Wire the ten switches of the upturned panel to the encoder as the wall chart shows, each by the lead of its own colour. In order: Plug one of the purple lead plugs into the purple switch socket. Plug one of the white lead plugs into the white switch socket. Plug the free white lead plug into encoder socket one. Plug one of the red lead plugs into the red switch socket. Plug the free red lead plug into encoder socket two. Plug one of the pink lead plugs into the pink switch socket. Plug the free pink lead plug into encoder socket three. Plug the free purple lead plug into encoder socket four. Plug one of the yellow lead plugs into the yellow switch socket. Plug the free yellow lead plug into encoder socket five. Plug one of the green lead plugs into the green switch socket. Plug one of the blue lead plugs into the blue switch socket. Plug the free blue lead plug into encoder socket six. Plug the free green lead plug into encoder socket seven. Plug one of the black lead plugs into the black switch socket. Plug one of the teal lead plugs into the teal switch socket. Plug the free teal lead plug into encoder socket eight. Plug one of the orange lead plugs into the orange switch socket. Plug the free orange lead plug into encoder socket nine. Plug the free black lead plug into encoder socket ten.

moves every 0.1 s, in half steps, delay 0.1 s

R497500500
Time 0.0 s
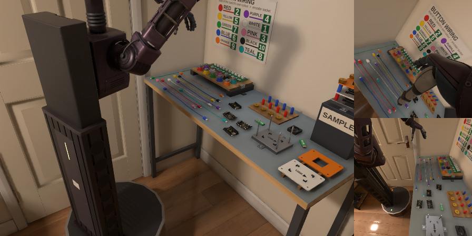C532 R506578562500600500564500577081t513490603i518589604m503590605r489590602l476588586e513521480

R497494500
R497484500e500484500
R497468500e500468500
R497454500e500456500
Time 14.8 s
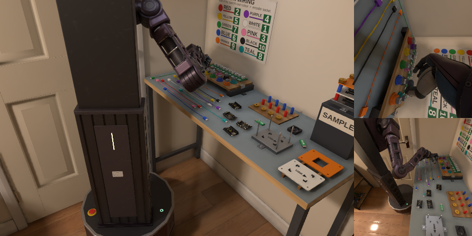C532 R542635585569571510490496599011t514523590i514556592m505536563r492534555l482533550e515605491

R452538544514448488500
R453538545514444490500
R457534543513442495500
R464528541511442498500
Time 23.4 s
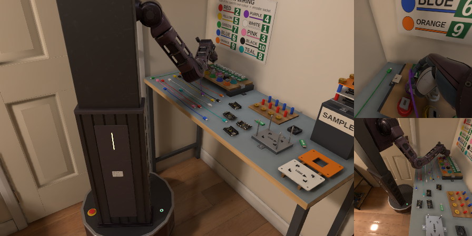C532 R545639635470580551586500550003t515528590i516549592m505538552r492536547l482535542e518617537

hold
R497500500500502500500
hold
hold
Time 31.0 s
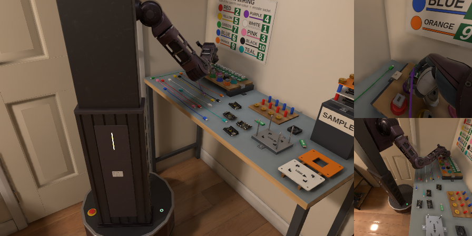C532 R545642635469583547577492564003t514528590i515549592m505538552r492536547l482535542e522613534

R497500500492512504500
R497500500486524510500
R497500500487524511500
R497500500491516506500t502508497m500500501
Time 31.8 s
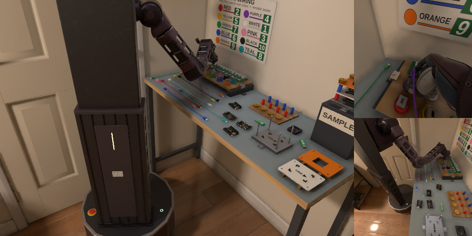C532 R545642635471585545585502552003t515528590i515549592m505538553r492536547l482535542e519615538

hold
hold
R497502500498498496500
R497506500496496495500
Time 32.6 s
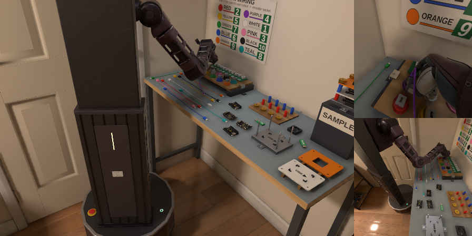C532 R545643635472586542583500555003t516528590i515549592m505538553r492536547l482535542e520615538

R499510502495488497500t501517491i504483489
R499510502494492498500t501519490i504482488
R498510503494496498500
R498510503496502499500
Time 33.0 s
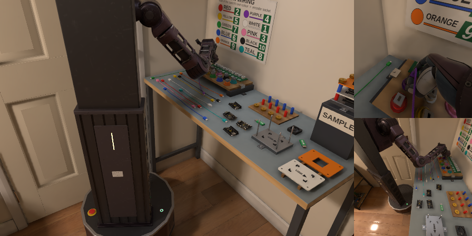C532 R545643635470588538579500561003t516528590i515549592m505538553r492536547l482535542e523613538

hold
hold
R496510502496502495500
R496508502493504493500
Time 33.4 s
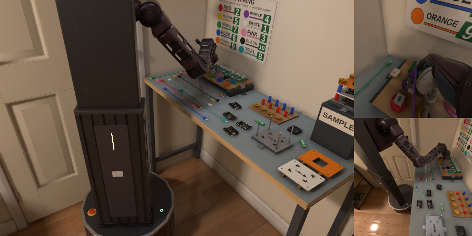C532 R545643635471588538580500560003t516527590i515549592m505538553r492536547l482535542e523613539

R495510504486500488500
R495510507480496486500
R495510507479492488500
R497510505487492494500
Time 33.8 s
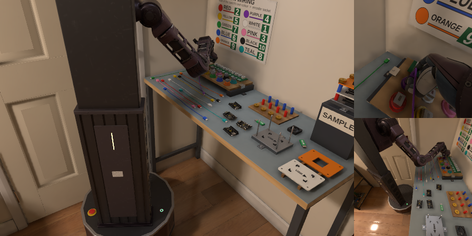C532 R545643635479593529579499561003t516527590i515549592m505538553r492536547l482535542e523612541

R499510502503496502500
R500512500515502510500
R500512497518510513500
R498512499513514509500
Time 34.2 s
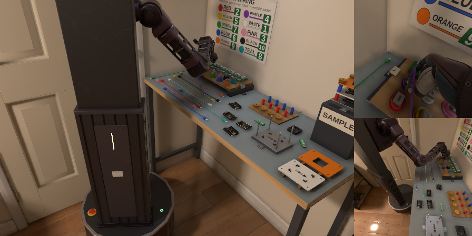C532 R545643635476592532579499562003t516527590i515549592m505538553r492536547l482535542e523612541

R497512500503510502500
R498510503493502495500
hold
R498510503
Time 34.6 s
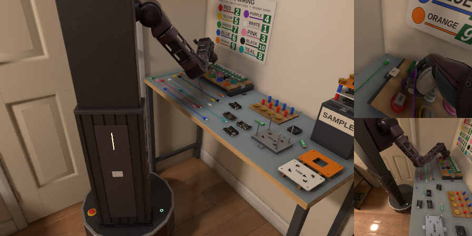C532 R545643635478591535582498558003t516527590i515549592m505538553r492536547l482535542e521613540

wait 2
R498510503496504499500
R497510505490508497500
R497510505483506493500
R495510507476500488500
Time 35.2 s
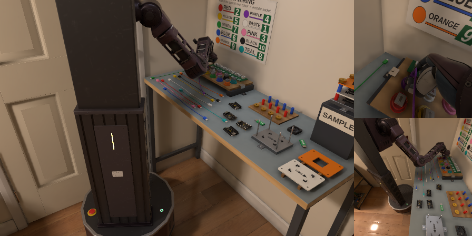C532 R545643635479592532583499556003t516527590i515549592m505538553r492536547l482535542e521613542

R495510507478496489500
R497510505486494495500
R499512502502496504500e506496492
R500512500515502510500
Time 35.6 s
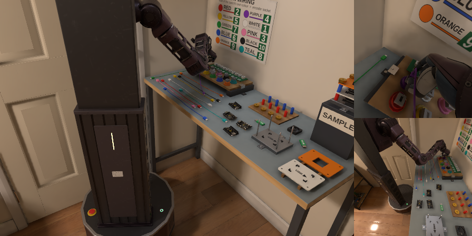C532 R545643635485597520582501557003t516527590i515549592m505538553r492536547l482535542e522611546

R500514497519510511500
R498514499514514508500
R497510500503510502500
R498508503494502498500
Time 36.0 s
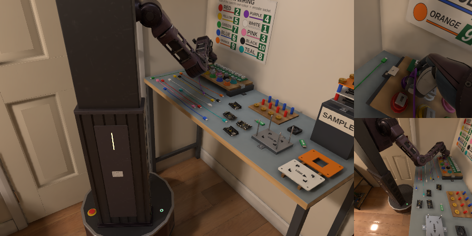C532 R545644635480593531585500553003t516527590i515549592m505538553r492536547l482535542e521613542

R498506503492498497500
hold
hold
R498508503
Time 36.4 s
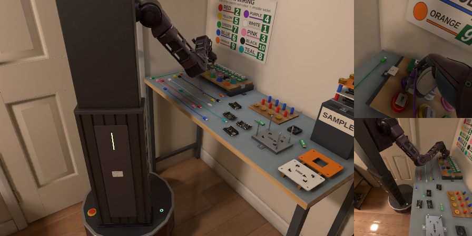C532 R545644635482594529585500553003t515527590i515549592m505538553r492536547l482535542e521613543

R498510503497498500500
R498510503496498499500
R498510503494498498500
R498512503496500499500
hold
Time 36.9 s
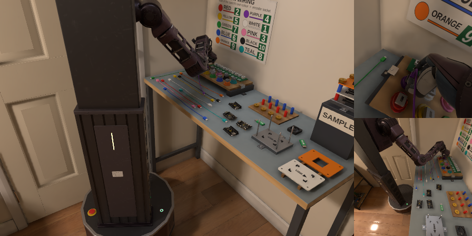C532 R545644635482595527584501554003t516527590i515548592m505538553r492536547l482535542e521613544

R498514503
hold
hold
R496506502t501518491i503484490r500500501l500500501
R497500500500500500500t500510495i501492495m500499504r500499503
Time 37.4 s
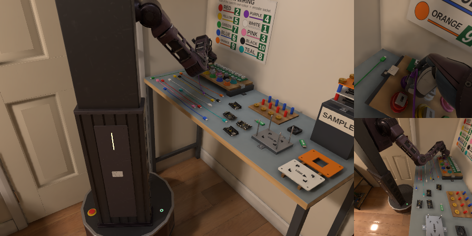C532 R545644635482595527585501553003t515527590i515548592m505538553r492536547l482535542e521612544

Rt500502499i500501499m500500505r500498507l501497505
R497500500t499498500i499505500m500498507r500499505l501498506
Ri499505500m500500503
R500498500i499505500m500500502r500500502l500500503
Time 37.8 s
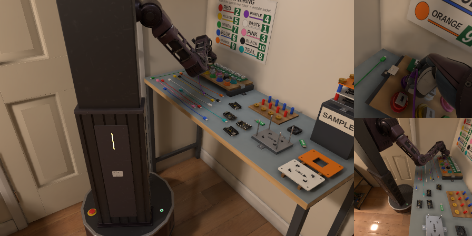C532 R545644635482595527585501553004t515527590i515550591m505537558r492534552l482533546e521613544

R503494495i500502500m500500502
R508490486t500498500i500501500m500499503r500500502
R515482476m500500503l500500501
R519472467t500497500i500502500r500500501
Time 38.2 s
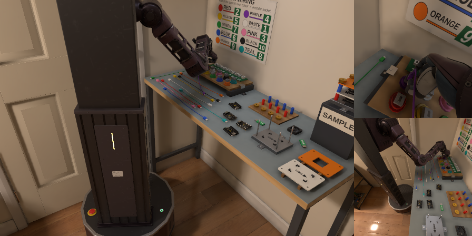C532 R546643634482595527585501553008t514525591i515555591m505536561r492534554l482533549e522612543

R519460459501496496500t500498500
R515452454503490490500t500499500
R505456455505478479500
R497466456508468469500
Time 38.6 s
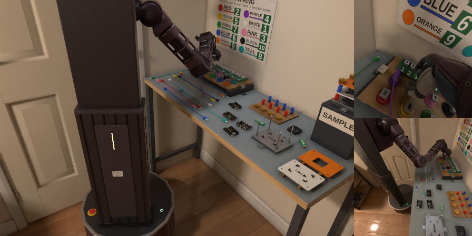C532 R550636626485595527583498556012t514522590i515556592m505537563r492534555l482533550e526610535

R491476461507462463500
R487482464508460461500
R484488467508460461500
R480494469507460463500
